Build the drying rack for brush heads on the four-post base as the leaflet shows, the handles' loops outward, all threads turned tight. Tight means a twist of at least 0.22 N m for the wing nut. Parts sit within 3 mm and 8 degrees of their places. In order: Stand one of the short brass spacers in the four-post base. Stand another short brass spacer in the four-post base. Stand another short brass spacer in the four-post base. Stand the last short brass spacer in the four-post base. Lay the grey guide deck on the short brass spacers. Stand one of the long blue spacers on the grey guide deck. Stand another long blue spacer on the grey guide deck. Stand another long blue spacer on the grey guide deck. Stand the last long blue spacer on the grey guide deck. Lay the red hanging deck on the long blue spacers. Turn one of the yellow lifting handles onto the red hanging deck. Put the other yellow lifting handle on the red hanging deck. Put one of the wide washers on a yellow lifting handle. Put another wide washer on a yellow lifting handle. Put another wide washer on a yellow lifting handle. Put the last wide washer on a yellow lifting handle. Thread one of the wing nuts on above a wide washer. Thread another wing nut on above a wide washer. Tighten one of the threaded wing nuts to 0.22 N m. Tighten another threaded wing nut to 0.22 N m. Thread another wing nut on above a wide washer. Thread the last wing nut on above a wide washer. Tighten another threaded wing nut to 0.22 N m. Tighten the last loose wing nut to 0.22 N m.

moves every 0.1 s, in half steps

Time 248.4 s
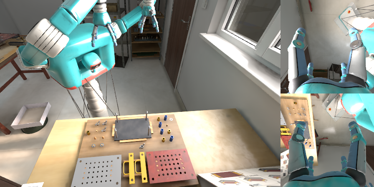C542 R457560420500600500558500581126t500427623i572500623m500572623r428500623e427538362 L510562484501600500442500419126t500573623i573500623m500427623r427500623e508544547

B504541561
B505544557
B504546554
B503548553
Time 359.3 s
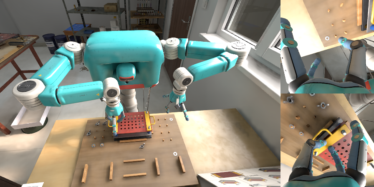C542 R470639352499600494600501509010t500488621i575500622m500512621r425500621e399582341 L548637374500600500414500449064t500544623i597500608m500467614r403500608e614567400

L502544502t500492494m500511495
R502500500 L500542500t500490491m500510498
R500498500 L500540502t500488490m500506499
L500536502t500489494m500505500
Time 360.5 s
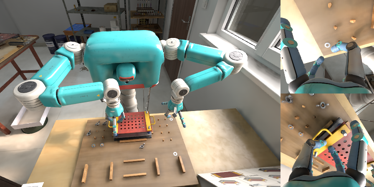C542 R470640352499600494600501509010t500489621i575500622m500512621r425500621e400583341 L548652374500600500414500449029t500521611i597500608m500479611r403500608e613576398

R500496502t500502498i509500495m500494496r492500496 L500544500498498500500
Rt500493501i515500492m500506501r485500492 L500546500
R500492502t500489502i516500490m500511502r485500490 L500536500
R500476502t500488502i513500491m500513503 L500518502
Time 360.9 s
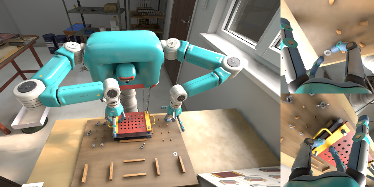C542 R470639352499600494600501509023t500481623i591500613m500517622r409500613e400583341 L548662374500600500415500448029t500521611i597500608m500479611r403500608e612583397

R498460500500502500500t500493501i506500495m500509502r494500495 L500504502
R482452485500512498500t500498500i506500495m500504501r497500497 Lm500499500
R462456466502524498500i503500497m500501500
R446474456504530499500i503500497
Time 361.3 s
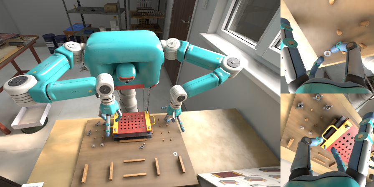C542 R465630347500600495600500497033t500477623i595500610m500523623r410500614e394578341 L548662374500600500415499448028t500521611i597500608m500479611r403500608e612583397

R444494454504530499500e435490515
R453502459502524498500r496500497 Lm500499501
R466504471500518498500 Lt500501501
R482502485500510500500
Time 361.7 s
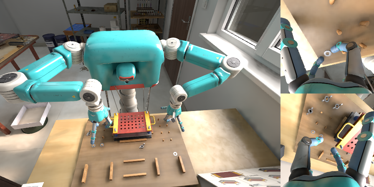C542 R456631339500600497598499481033t500477623i596500608m500523623r407500612e383577344 L548662374500600500415499448029t500521611i597500608m500479611r403500608e612583397

Rr497500497
Rr497500497
R500498502r497500497
Rr498500498 Lt500501501
hold
Rt500498501m500502501 Lt500502501
Rt500486504m500514504r498500498
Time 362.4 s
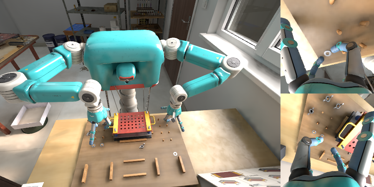C542 R455631339500600497598500481033t500477623i596500608m500523623r408500612e383577344 L548662374500600500415499448029t500521611i597500608m500479611r403500608e612583397

Rt500468504m500532504r498500498
Rt500459501m500543500r495500496
Rt500463496m500538496 Lm500499501
Rt500478495
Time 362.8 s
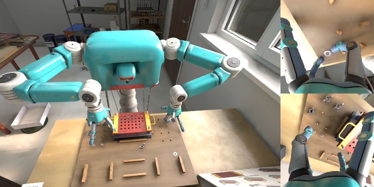C542 R455631339500600497598500481111t500437626i596500608m500561626r407500611e383577344 L548662374500600500415499448029t500521611i597500608m500479611r403500608e612583397

hold
hold
hold
Rm500501500
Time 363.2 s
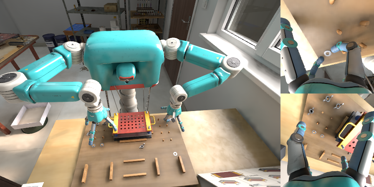C542 R455631339500600497598500481126t500427623i596500608m500572623r404500609e383577344 L548662374500600500415500448029t500521611i597500608m500479611r403500608e612583397

hold
Rt500511500m500491500 Lt500496501m500504501
Rt500513500m500487500 Lt500495500
Rt500512500 Lm500505500
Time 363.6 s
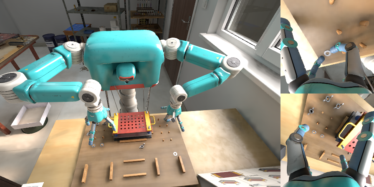C542 R455631339500600497598500481112t500438623i596500608m500563623r404500609e383577344 L548662374500600500415500448023t500518611i597500608m500482611r403500608e612583397

Rt500508500m500489500 Lt500496500m500505500
Rt500506500m500489500 Lt500496500m500505500
Rt500505500m500488500 Lm500505500
Rt500505500m500489500 Lt500496500m500505500
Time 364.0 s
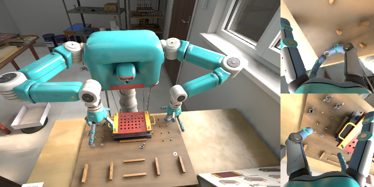C542 R455631339500600497598500481092t500445623i596500608m500550623r404500609e383577344 L548662374500600500415500448014t500514611i597500608m500487611r403500608e612583397

Rt500506500m500488498 Lt500501500m500501500
Rt500507500m500488494 Lt500498498i498500502m500504497r502500501
Rt500508500m500488491 Li495500504m500505496r505500504
Rt500508499m500488490 Lt500496498m500505497r505500504
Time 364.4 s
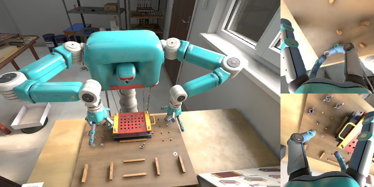C542 R455631339500600497598500481069t500454623i596500608m500536617r404500609e383577344 L548662374500600500415500448014t500514611i594500610m500487611r406500611e612583397

Rt500508497m500489493 Li495500504r505500504
Rt500509494m500489496 Li495500504r505500504
Rt500511491m500491498 Lt500497498i495500504r505500504
Rt500512490 Li494500504r506500504
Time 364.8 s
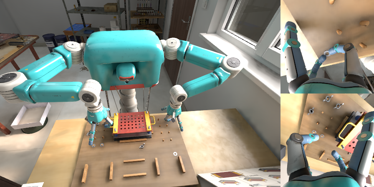C542 R455631339500600497598500481045t500466616i596500608m500524611r404500609e383577344 L548662374500600500415500448014t500514611i588500615m500487611r412500615e612583397

Rt500510494 Li494500504r506500504
Rt500507497m500498500 Li494500504r505500503
Rt500505499 Li494500503r505500503
Rt500505499
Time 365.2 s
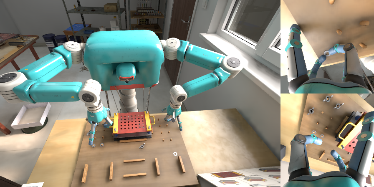C542 R455631339500600497598500481033t500475611i596500608m500522611r404500609e383577344 L548662374500600500415500448014t500514611i582500619m500487611r418500619e612583397

Rt500494501m500498499
Rt500503500m500499500
Rm500500501
R496496499m500501500 L500494502
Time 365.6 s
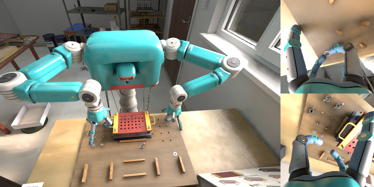C542 R455631339500600497598500481030t500477611i596500608m500521611r404500609e383577344 L548662374500600500415500448014t500514611i581500619m500487611r419500619e612583397

R491496495500504500500 L500488502
R485498490500508498500 L496476499500508500500
R480498483502510498500 L492464497500518500500
R477498480502512500500 L482450485500534500500
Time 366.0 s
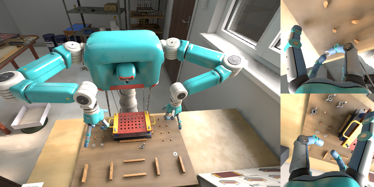C542 R452631336500600498597499475029t500479611i596500608m500521611r404500609e380577345 L547656373500600500410500456014t500514611i580500619m500487611r419500619e612580396

R473500476502516500500 L462434468500552500500e473460460
R469500473500516498500 L446432456500564500500e458462443
R467502473500516498500 L435436448500570500500e448470438
R473508478502514500500 L429444445500572500500e442480437
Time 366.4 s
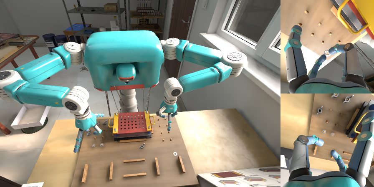C542 R445632330501600499593499463029t500479611i596500608m500521611r404500609e375577347 L535643363500600500400500504014t500514611i580500619m500487611r419500619e604573386

R480520483502512500500 L425450443500572500500e432482436
R487530490500508500500 L424456441500572500500
R494536497500504500500 L422460438500572500500
R500538502 L431470446500562502500
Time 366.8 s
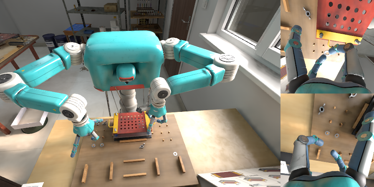C542 R443639328501600500591499459029t500479611i596500608m500521611r404500609e373580348 L518634350500600500416499554014t500514611i580500619m500487611r419500619e589569373

R500540502 L445486458500550502500
R500536502 L467496475498532500500
R500530502 L485498490498514500500
R500526502
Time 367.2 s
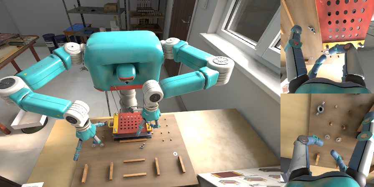C542 R443647328501600500591499459029t500479611i596500608m500521611r404500609e373585349 L512633345500600500428500570014t500514611i580500619m500487611r419500619e581570368

R500522502
R500512502
hold
R500498502
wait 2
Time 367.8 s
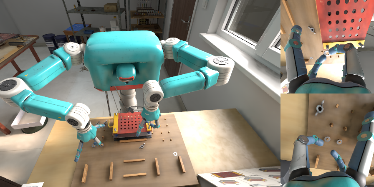C542 R443650328501600500591499459029t500479611i596500608m500521611r404500609e373587349 L512633345499600500428500570014t500514611i580500619m500487611r419500619e581570368

R502520502 L502512502
R502542502 L502524502
R500544500 L500522502
R498532500 L500512502
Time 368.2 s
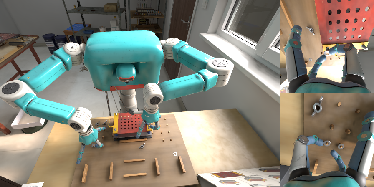C542 R443657328501600500591499459029t500479611i596500608m500521611r404500609e374591349 L512637345499600500428499569014t500514611i580500619m500487611r419500619e581572368

R500516502e502504500 L500508502
R500502502 L500508502
L500512502
R500498502 L500516502
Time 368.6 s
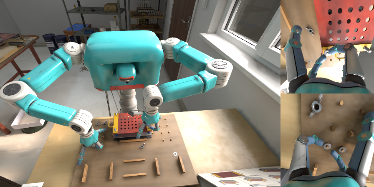C542 R443660328501600500591499459029t500479611i596500608m500521611r404500609e374592349 L512640345499600500428500569014t500514611i580500619m500487611r419500619e581574368

L500510502
hold
hold
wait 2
Rt500504500m500496500 Lt500499499m500503498
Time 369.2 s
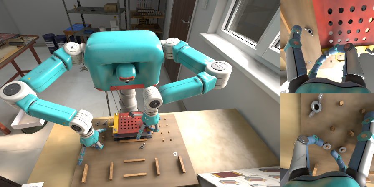C542 R443660328501600500591499459029t500479611i596500608m500521611r404500609e374592349 L512642345499600500428499569014t500514611i580500619m500487611r419500619e580575367

Lt500501500m500501500
Rm500496500 Lt500502500m500498500
Rt500504500m500495500 Lt500503500m500496500
Lt500506500i504500498m500492500r496500498
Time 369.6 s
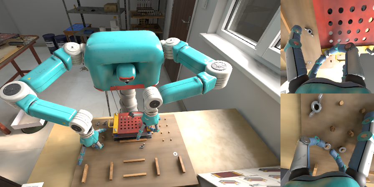C542 R443660328501600500591499459019t500484611i596500608m500517611r404500609e374592349 L512641345499600500428499569018t500516611i580500619m500485611r419500619e580575367

Rt500504500m500495500 Li509500495r491500494
Rt500504500m500495500 Li510500494r489500493
Rt500499500m500495500 Li510500493r491500493
Rt500501499m500499499 Li508500494r492500494
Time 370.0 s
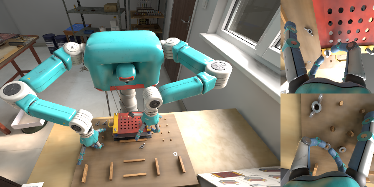C542 R443660328501600500591499459014t500485612i596500608m500513612r404500609e374592349 L512641345499600500428499569028t500521611i591500613m500480611r409500613e580575367

Rt500503497i497500503m500496497r501500501 Li506500495
R500494502t500505497i495500504r504500504 L500484502i504500497r496500497
R500484502t500505497i495500504m500495497r506500505 L500458502
R502472502500492500500i495500504r506500505 L514452490500492500500
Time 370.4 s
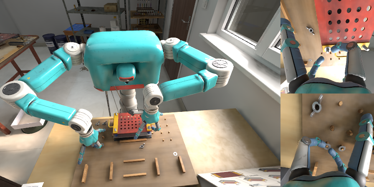C542 R443658328501600500591499459014t500486611i592500612m500513611r408500612e374591349 L512636345499600500428499569028t500521611i596500609m500479611r404500609e581573368

R504460503500476500500i495500504r505500504 L540468471500478500500
R517448508500454500500i495500504r504500503 L563494456500468500500
R538432516500432500500i494500504 L570518451500464500500
R555428524500418500500i495500504 L572532452500464500500
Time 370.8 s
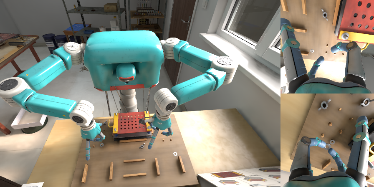C542 R449646330501600500600499498014t500486611i586500616m500513611r413500616e377585347 L525637335499600500413499550028t500521611i596500609m500479611r404500609e587572371

R566434530500412500500 L572538452500464500500
R574442533500412500500 L569542453500462500500
R578450533500412500500i501500499r501500501e572470478 L567544455500462500500
R570464532500422500500 L558542462498468498500
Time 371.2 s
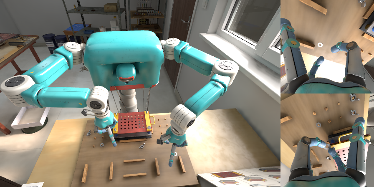C542 R465634337501600500580500560014t500486611i584500618m500513611r413500616e390579342 L540647324499600501403499524028t500521611i596500609m500479611r404500609e591577374

R555482526500440500500 L540538473498478498500
R534494517500462500500 L520526487498486500500
R515498506500484500500 L507510495
hold
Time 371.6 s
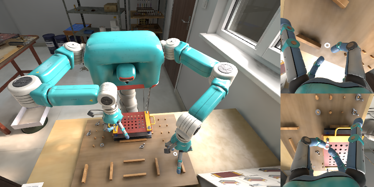C542 R471633340500600500564500577014t500486611i582500619m500513611r414500617e398578340 L544652321499600500401499515028t500521611i596500609m500479611r404500609e592581374

hold
hold
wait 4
R499512504 L500522502e493506495
R499524506498500498500 L500544502
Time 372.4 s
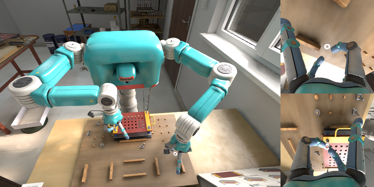C542 R471635340501600500564500577014t500486611i582500619m500513611r414500617e398578341 L544655321499600500401499515028t500521611i596500609m500479611r404500609e592581374

R501522506 L500548502
R499512504 L500536502
R500506502 L500518502
R500508502
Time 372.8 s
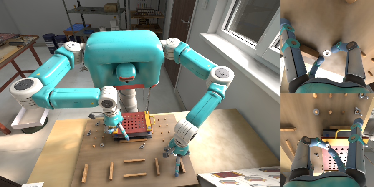C542 R471639340501600499564500577014t500486611i582500619m500513611r414500617e398581341 L544662321499600499401499515028t500521610i596500609m500479611r404500609e590585374

R500514502 Lt500500501m500499501
R500516500 Lt500501501
R500510500
hold
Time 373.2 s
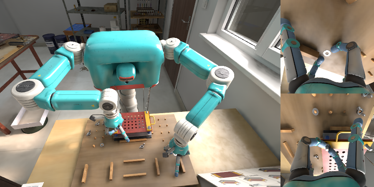C542 R472642340502600499564500577014t500486611i582500619m500513611r414500617e398583341 L544662321499600499401499515028t500521611i596500609m500479611r404500609e590585374

Lm500499501
hold
Rt500503498i504500498m500496498 Lt500497501m500503501
Rt500501499i501500499m500499499 Lt500496501m500504501
Rt500499500i499500500m500501500 Lt500495500m500505500
Rt500498500i499500501m500502500 Lt500496500m500505500
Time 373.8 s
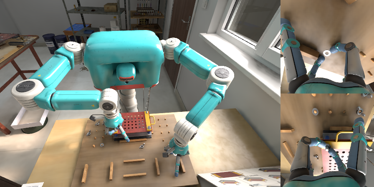C542 R471642340502600499564500577014t500486611i583500619m500513611r414500617e398583341 L544662321499600499401499515022t500517611i596500609m500482611r404500609e590585374

Rt500496500m500504500 Lt500496500m500505500
Rt500493500i506500496m500508500r496500497 Lt500496500m500505500
Ri509500494r493500494 Lt500496500m500505500
Rt500497500i507500495 Lt500501500m500501500
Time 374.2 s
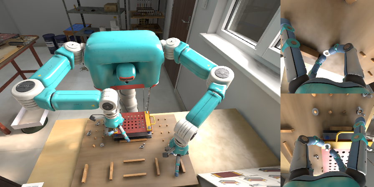C542 R471642340502600499564500577026t500480611i586500617m500519611r412500616e398583341 L544662321499600499401499515014t500514611i596500609m500486611r404500609e590585374

Rt500499500i508500494m500502500r494500495 Lt500498498i499500501m500504497r501500501
Ri507500495r495500496 Lt500497497i496500503m500506496r504500503
R500492502 L500498502i494500505r506500505
R500468502i503500497 L500492502r506500505
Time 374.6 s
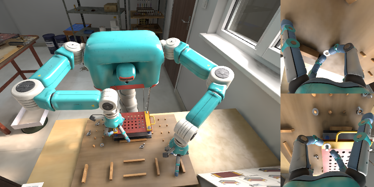C542 R471641340501600499564500577029t500479611i594500611m500521611r409500613e398582341 L544662321499600499401499515014t500514611i593500612m500487611r407500611e590585374

R494448499r497500497 L500484502i495500504r505500504
R468470481500496500500i503500497r497500497 L498472502500494500500i495500504r505500504
R440508465500492502500i502500498r497500497 L495460505500486500500
R429542458500490500500r494500494 L486442516500476500500
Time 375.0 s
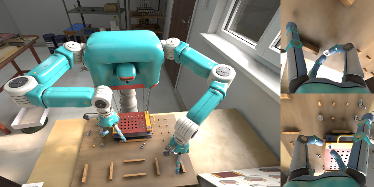C542 R465637336501600499562500579029t500479611i593500611m500521611r409500613e392580342 L544657322499600500401499510014t500514611i588500616m500487611r412500615e591582374

R437558461500490500500 L477426533500464500500
R453558473500492500500i502500498 L467424550500458500500
R470546484 L457434561500456500500
R485526492500498500500i502500498r497500497 L450444568502456500500
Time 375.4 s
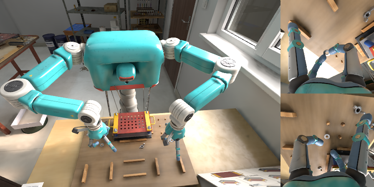C542 R454649329501600500557500582029t500479611i592500612m500521611r407500611e383586345 L537642332499600499402499481014t500514611i587500616m500487611r413500616e594574376

Ri502500498r497500497 L447452571502456500500
Ri504500496 L447458575500454500500
L445464577500454500500e487474494
L442472579502454500500e478476487
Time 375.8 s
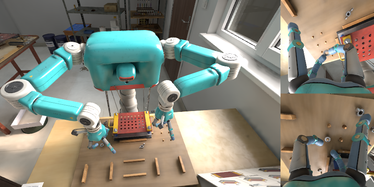C542 R454650329501600500557500582029t500479611i592500613m500521611r407500611e383586345 L525633348500600499413499450014t500514611i587500616m500487611r413500616e592568375

L442478581502454500500e474480484
Re502494498 L442484581500456502500
L445492577500458500500
L455504558500464500500
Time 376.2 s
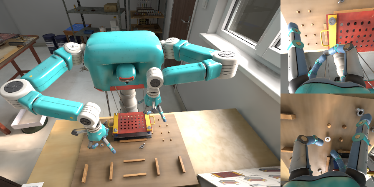C542 R454650329501600500557500582029t500479611i592500612m500521611r407500611e383585345 L513630365500600499434499425014t500514611i587500616m500487611r413500616e585564371

L470518542502472500500
L487512522
L497502508
hold
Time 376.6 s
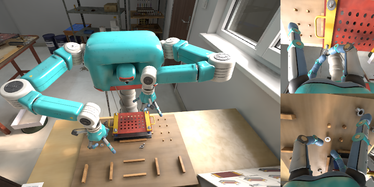C542 R454650329501600500557500582029t500479611i592500612m500521611r407500611e383586345 L509633370500600500444500417014t500514611i587500616m500487611r413500616e581566369

hold
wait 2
L500498500
hold
hold
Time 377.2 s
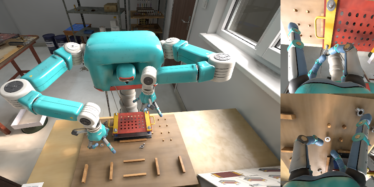C542 R454650329501600500557500582029t500479611i592500612m500521611r407500611e383586345 L509633370500600500444500417014t500514611i587500616m500487611r413500616e581566369

L500498502
hold
R500500502 L500500502
R500520502 L499512504500498500500
R499540504 L499524506
R502540502 L499522504
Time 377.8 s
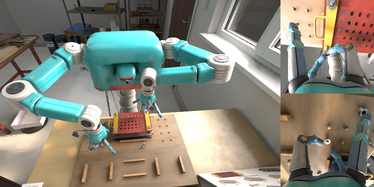C542 R454655329501600500557500582029t500479611i592500612m500521611r407500611e383588345 L509636370500600501444500417014t500514611i587500616m500487611r413500616e581568368

R500532502 L500514502
R500516502 L500508502
L498508502
L500514502
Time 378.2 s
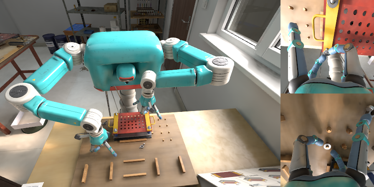C542 R454660329501600500557500582029t500479611i592500612m500521611r407500611e384591345 L509639371500600501444500417014t500514611i587500616m500487611r413500616e581570368

L500516502
L500510502
hold
hold
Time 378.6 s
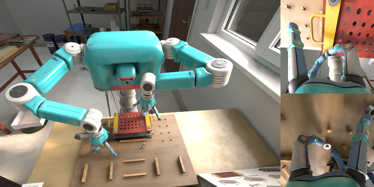C542 R454660329501600500557500582029t500479611i592500612m500521611r407500611e384591345 L509642371500600501444500417014t500514611i587500616m500487611r413500616e580572368

hold
Rt500505500m500495500 Lt500498499m500503499
Lt500501500m500501500
Rt500505500m500495500 Lt500502500m500498500
Rt500504500m500495500 Lt500503500m500497500
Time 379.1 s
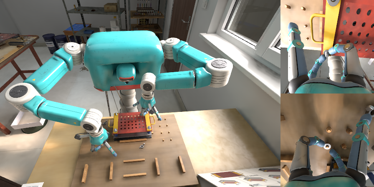C542 R454660329501600500557500582021t500483611i592500612m500517611r407500611e384591345 L509642371500600501444500417014t500515611i587500616m500487611r413500616e580572368

Rt500504500m500495500 Lt500507500i503500498m500492500r497500498
Rt500504500m500495500 Li505500496r495500496
Rt500504500m500495500 Lt500504500
Rt500500499m500499499
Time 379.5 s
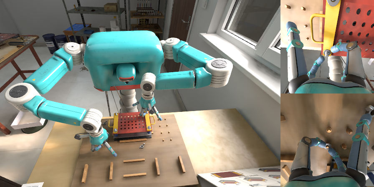C542 R454659329501600500557500582013t500487612i592500612m500513612r407500611e383591345 L509642371500600501444500417027t500521611i589500615m500480611r410500614e580572368

Rt500502497i503500497m500495496r498500498 Li503500497r497500497
Rt500504497i501500500m500494495r501500501 Lm500499500
R500494502i498500502r503500502 L500484502i504500497r496500497
R500484502i497500502r503500503 L500460502
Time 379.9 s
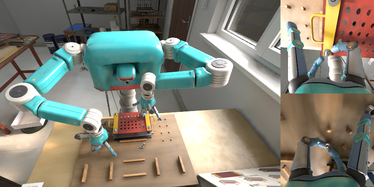C542 R454659329501600500557500582013t500486612i592500613m500513611r409500613e383591345 L509641371500600500444500417029t500521611i589500615m500479611r410500614e580572368

R500466502498504500500i496500503r503500502 L498444486500498500500
R500450502498510500500i496500503r505500503 L494444459504494501500i503500497r497500497
R504438513500532500500t500504497i495500503r505500503 L489460434506490501500i503500497r497500497
R514430530502566500500r505500503 L488482415506488501500i503500497r497500497
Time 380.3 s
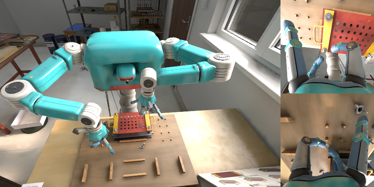C542 R454650330501600499566500575013t500486612i587500616m500513611r414500616e383586345 L508630362499600503448502415029t500521611i592500612m500479611r408500612e580566368

R521432549500590500500r505500503 L489498420506488501500i505500496r498500498
R527442564500598502500i496500502r505500503 L493504436506490501500
R530452575500600500500e525482492 L493502461
R531462577500600500500i496500502r503500501e532486490 L496500483r498500498
